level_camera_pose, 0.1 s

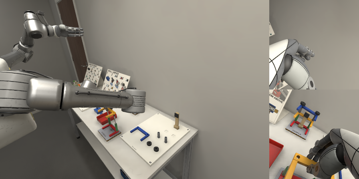R -222 502 811, -1 100 6, 83 -2 56, 11, tips 16 35 135, 28 61 136, 10 64 135, -11 47 61. L -355 -10 953, 99 11 11, 12 -12 -99, 104, tips 9 10 133, 25 -112 135, 7 -113 135, -11 -113 131. Base. Camera 684, -4 42 91, 100 9 0
R444625453499600506583498556011t500500500i500500500m500500500r500500500 L411498488599511511512488401104t500500500i500500500m500500500r500500500 B500500500

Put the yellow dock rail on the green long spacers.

R444626453499600505584498555000t507540481i494479490m496482490r500499500
